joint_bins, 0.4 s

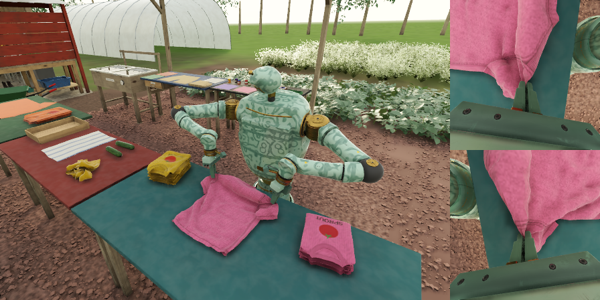R joints 101 54 -105 135 100 -84 7, 375 -174 67, 7 14 -99, 98 17 9, 3. L joints 82 60 -86 136 100 -89 1, 377 180 65, 7 -22 -97, -98 17 -11, 2. Torso joints 260. Base. Camera 1175 501 786, -71 -52 -48, -59 81 -2

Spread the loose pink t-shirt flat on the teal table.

118 129 122 141 102 127 143 9 116 133 124 141 102 133 135 0 128 128 128 128
